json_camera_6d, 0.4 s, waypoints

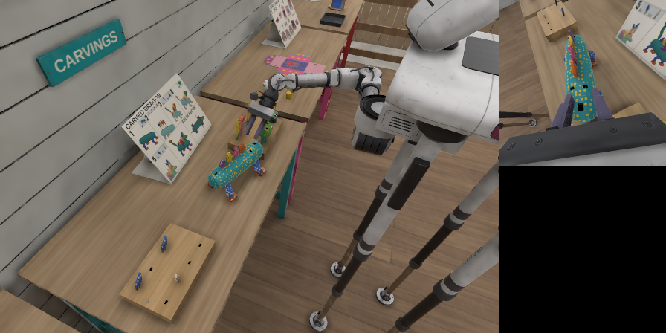R 9 -131 1180, -44 89 13, -78 -45 43, 34. Base. Camera 933, 2 -69 -72
{"arm": {"position": [0.009, -0.131, 1.180], "rotation": [-0.437, -0.083, -0.895, -0.785, -0.451, 0.425], "gripper": 0.034}, "base": [0.000, 0.000, 0.000]}

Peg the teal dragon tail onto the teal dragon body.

{"arm": {"position": [0.078, -0.234, 1.264], "rotation": [-0.367, 0.033, -0.930, -0.877, -0.346, 0.333], "gripper": 0.034}, "base": [0.000, 0.000, 0.000]}
